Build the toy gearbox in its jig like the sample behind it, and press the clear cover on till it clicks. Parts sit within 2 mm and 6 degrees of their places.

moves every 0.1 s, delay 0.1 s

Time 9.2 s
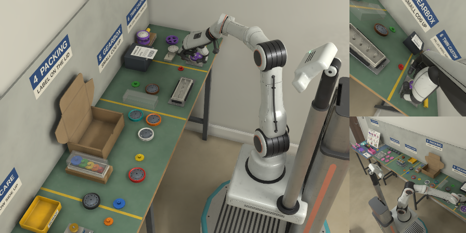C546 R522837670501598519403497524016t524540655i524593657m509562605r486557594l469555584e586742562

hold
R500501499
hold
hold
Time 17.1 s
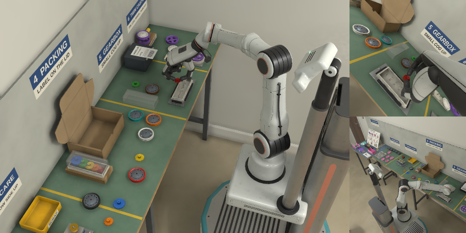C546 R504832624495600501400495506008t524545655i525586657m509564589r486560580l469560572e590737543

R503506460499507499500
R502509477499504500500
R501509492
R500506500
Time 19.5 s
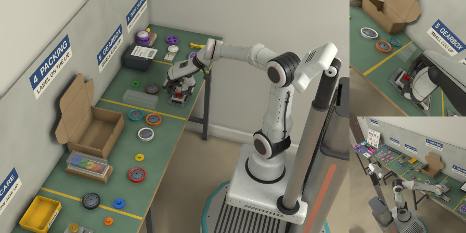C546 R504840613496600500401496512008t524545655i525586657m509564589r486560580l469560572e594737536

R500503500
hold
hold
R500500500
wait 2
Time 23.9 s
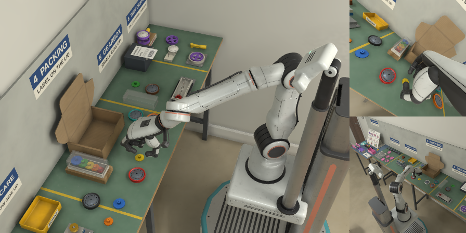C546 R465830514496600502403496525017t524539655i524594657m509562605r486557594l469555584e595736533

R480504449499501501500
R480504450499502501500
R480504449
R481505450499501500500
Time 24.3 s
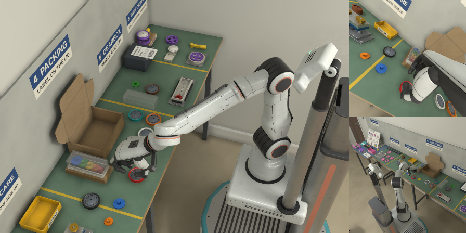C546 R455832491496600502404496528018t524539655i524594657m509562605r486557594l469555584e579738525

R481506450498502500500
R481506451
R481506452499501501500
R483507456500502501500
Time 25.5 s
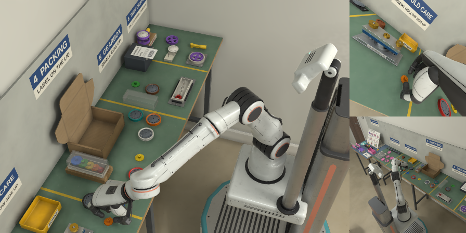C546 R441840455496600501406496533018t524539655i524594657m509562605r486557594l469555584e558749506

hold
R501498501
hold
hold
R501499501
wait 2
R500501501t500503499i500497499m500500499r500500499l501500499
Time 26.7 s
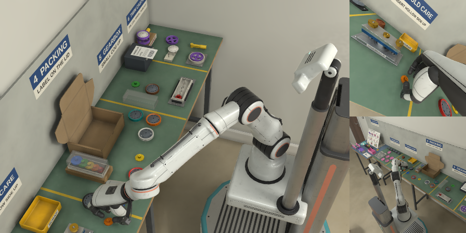C546 R440842455496600501406496533016t524540655i524593656m509562605r485557594l470555584e557750506

R501505501
R501504500
R501504500
R501505501
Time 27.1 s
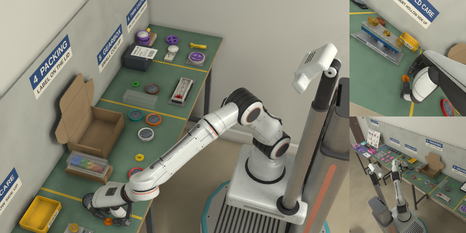C546 R440844455496600501406496533016t524540655i524593657m509562606r486557594l470555585e557750505

R501505501
R501505501
R501499501
hold
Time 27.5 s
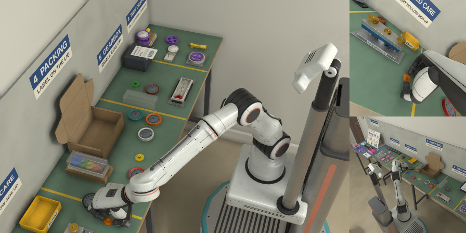C546 R440845455496600501406496533016t524540654i524593656m509562606r486557594l470555585e557750505

hold
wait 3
R501498500t500503500i500497500
Rt500505500i500495500
hold
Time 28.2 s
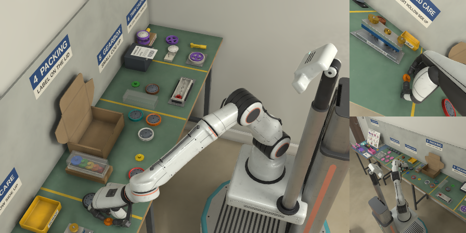C546 R440845455496600501406496533012t524543655i524591657m509562606r486557594l470555585e557750505

R500498501t500503500i501495500
Rt500497500i500499500
Rt501501499i501496498m500500498r500500498l501500499
Rt501505497i501494496m500499495r500500496l501500496
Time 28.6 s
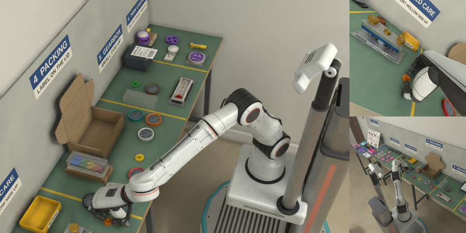C546 R440845456496600501406496533011t524543655i525588657m509562605r486557594l470555585e557750505

Rt501510497i502490496r500500496
R501498500t501510496m500500495r500500496l501501496
R501493500m500500495r500500496l501501496
R502488503t501511496i502489495r500500496
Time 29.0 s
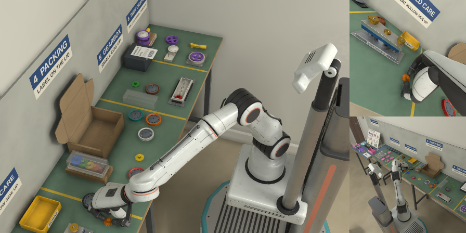C546 R440844455496600501406496533010t524543655i525588657m509561599r486557588l470556579e557750506

R508486517m500500496r500501496l500501497
R514487533m500500496r500501496l500501497
R518488544
R520491549i501489495m500500496r499501496l500501497
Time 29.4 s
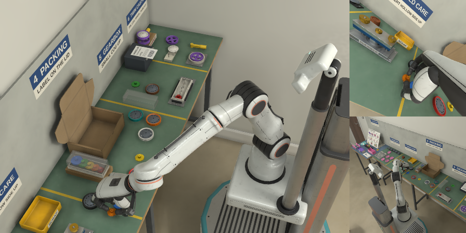C546 R446838470495600501406495532010t524543655i526588657m509561593r486558583l470558575e565744513

R521493552
R522493553m500501497r499501497l500501498
R522494552
R522495552m500502498r500502499l500501499
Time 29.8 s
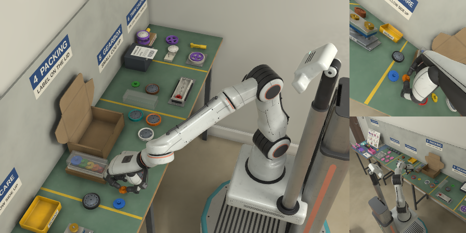C546 R454836490495600500406495532010t524543655i525587657m509562590r486558580l469559573e579738525

R521496552
R521495552
R521495552r499502499
R522496553
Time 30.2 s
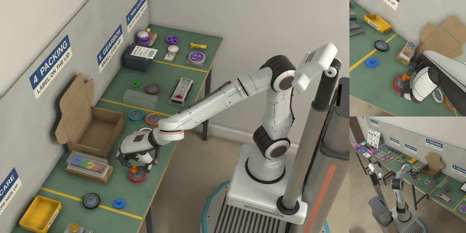C546 R463835512495600500406496532011t524543655i525587657m509564589r486560580l469559572e593737532

R522496553
R522496552
R521496552
R521497552
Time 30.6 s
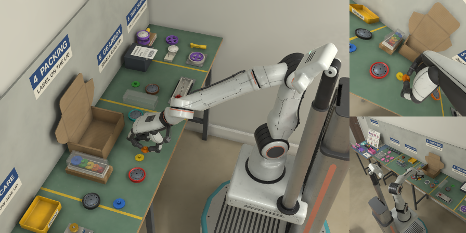C546 R473833535495600500406496532011t524543655i525587657m509564589r485561580l469560572e607737533

R521497552
R521497552
R521497552
R521497552
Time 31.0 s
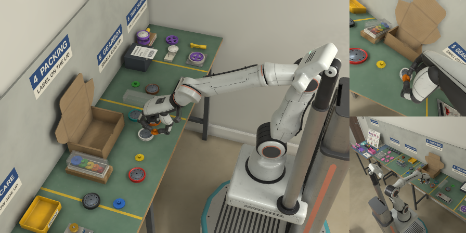C546 R482832557495600500406496533011t524543655i525587657m509564589r485561580l469560572e614738528

R522497553
R521498552
R521498553
R521498552
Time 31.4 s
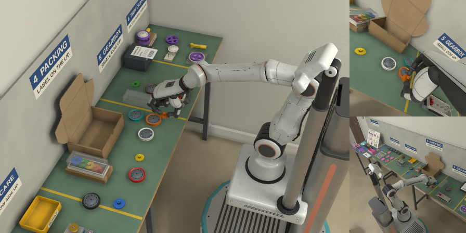C546 R492831583495600500406495533011t524543655i525587657m509564589r485561580l469560572e612738523

R521499552
R521500553502500499500
R521501552
R521502551
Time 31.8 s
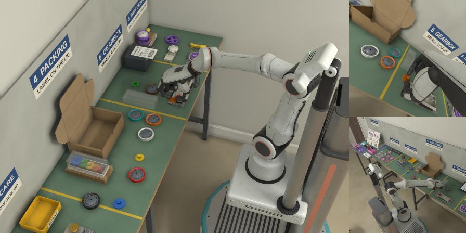C546 R500831603495600501406495533011t524543655i525587657m509564589r485561580l469560572e603737525

R519504546
R516506539
R509509522
R503510506
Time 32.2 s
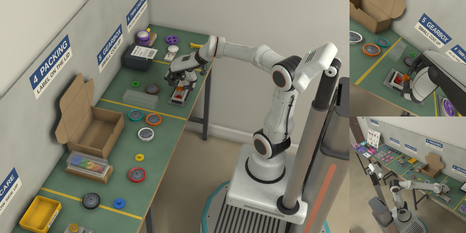C546 R507834619496600500406496533011t524543655i525587657m509564589r485561580l469560572e596737532

R500506500
hold
hold
hold
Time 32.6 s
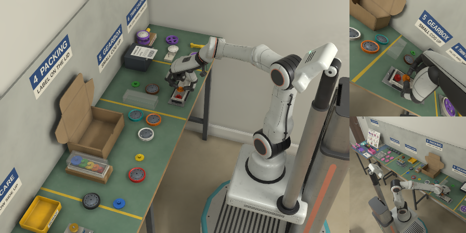C546 R507835619496600501406496533011t524543655i525587657m509564589r485561580l469560572e596737532

hold
R500500499
R500500498
hold
hold
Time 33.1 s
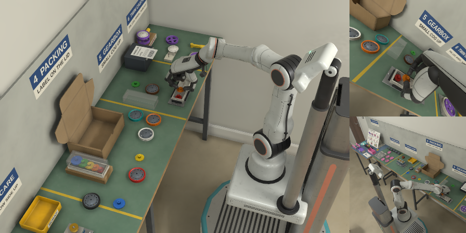C546 R507836619496600501406496533011t524543655i525587657m509564589r485561580l469560572e596737532

R500500500
hold
R499500500
R499502500
R499503500
R499503500
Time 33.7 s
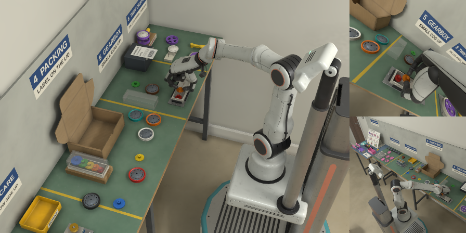C546 R506836619496600501406496533011t524543655i525587657m509564589r485561580l469560572e596737532

R499502500
R500503500
R501503500
R500505500
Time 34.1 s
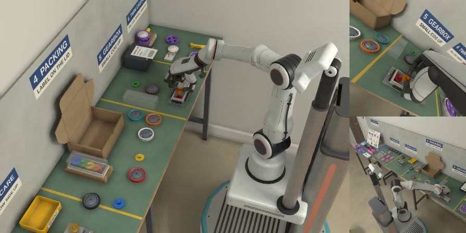C546 R506837619496600501406496533011t524543655i525587657m509564589r485561580l469560572e596736533

R500498500
hold
hold
hold
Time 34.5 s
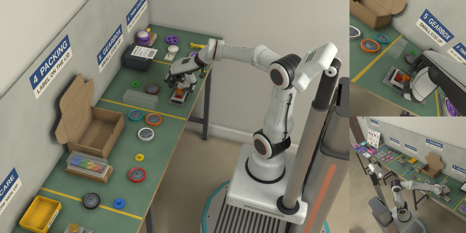C546 R506837619496600501406496533011t524543655i525587657m509564589r485561580l469560572e596737533

hold
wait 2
R501501499
R501502499
R501503500
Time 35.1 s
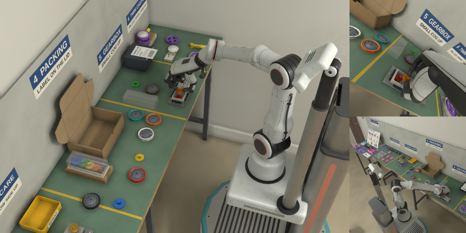C546 R506838619496600501406496533011t524543655i525587657m509564589r485561580l469560572e596737533

R500504500
R500504500
R500503500
R501502500
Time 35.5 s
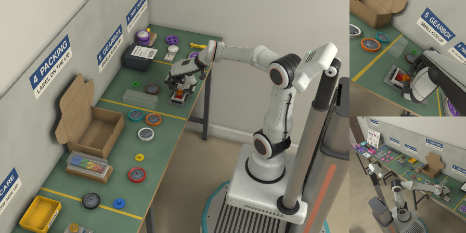C546 R506840619496600501406496533011t524543655i525587657m509564589r485561580l469560572e595736533

hold
hold
Rt501509496i502492497
R500499500t500504499i500497499
Rt500499500i500501500
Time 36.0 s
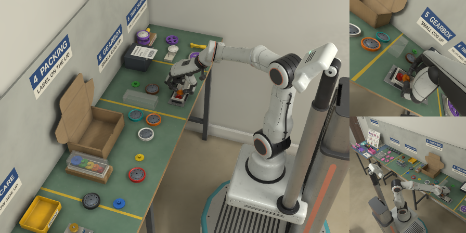C546 R507840619496600501406496533011t524543655i525587657m509564589r485561580l469560572e595737533

Rt500498500
Rt500497500i500502500
Rt500497500i499505500m500499504r500499502l500499502
Rt500499500m500498509r500500505l501497507
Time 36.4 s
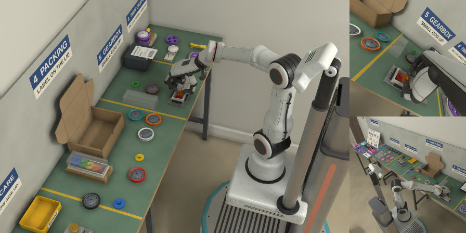C546 R506840619496600501406496533015t524541655i525590657m509563590r485561580l469559573e595736533

Rm500498512r500498505l501498505
Rm500499510r500497509l501498507
Rm500500507l501499506
R500498500r500501505
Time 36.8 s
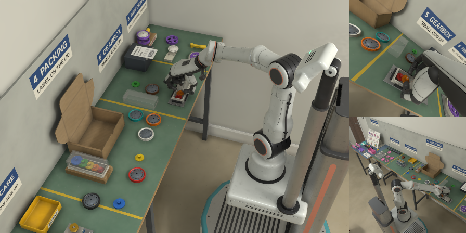C546 R506840619496600501406496533015t524540655i524593657m509561602r486558588l469556580e595736533

R501490500i500499499m500501503r500500503
R500481498r500500503l501500502
R495479487r500499502
R488483473t500498500i500502500
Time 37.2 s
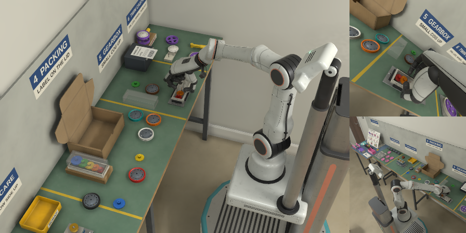C546 R506834618496600501406496533015t524540655i524592656m509562605r486558593l470556584e597737530

R482488460t500496499i500504500
R479492453
R477495450t500498500
R477498450
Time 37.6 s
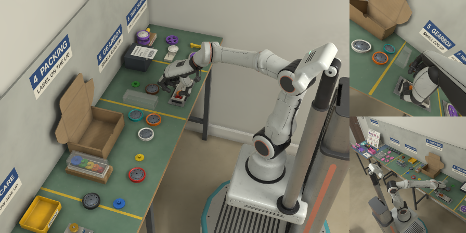C546 R498830600496600502406496533021t524537654i524596656m509562605r486558593l470556585e605737524

R477500449
R477501449
R477503449
R477505449
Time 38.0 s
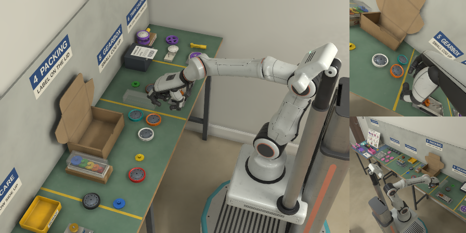C546 R488830579496600503406496533021t524537655i524596656m509562605r486558593l470556585e611738525

R477505449
R477505450
R477506450
R477507450
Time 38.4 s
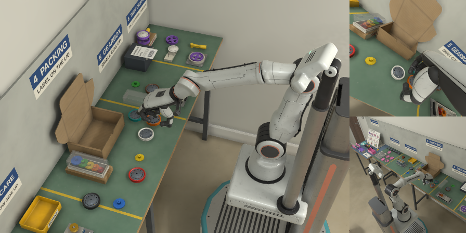C546 R477832557496600503406496533021t524537655i524596656m509562605r486558593l470556585e608737531

R477509450
R478510451
R481510457498501500500
R484510466
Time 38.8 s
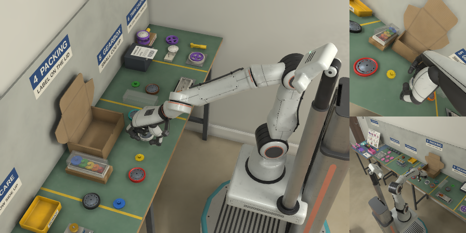C546 R468836535496600503406496533021t524537655i524596656m509562605r486558593l470556585e598737533

R491510481
R497508494
R501505501
hold
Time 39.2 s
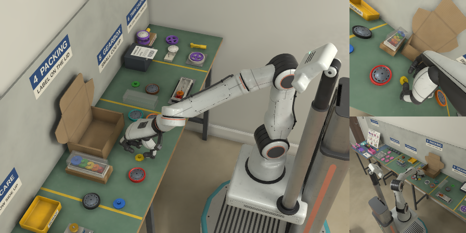C546 R464840528497600502406496533021t524537655i524596656m509562605r486558593l470556585e593737533

hold
R500498501500500501500
hold
R501499500
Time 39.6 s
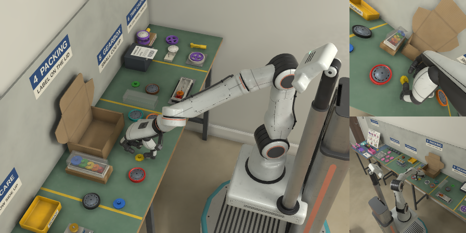C546 R464840528496600501406496533021t524537655i524596656m509562605r486558593l470556585e594737533

R501500500t500501500i500499500
R501502501
R501503501
R501504501
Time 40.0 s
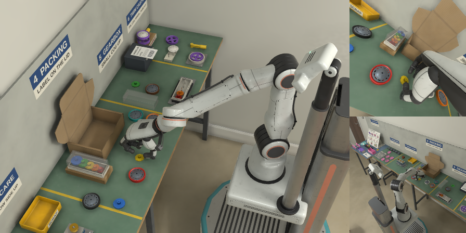C546 R464841528496600501406496533020t524537655i524596656m509562605r486558593l470556585e594737533

R501505501
R501505501
R501505500
R501505500
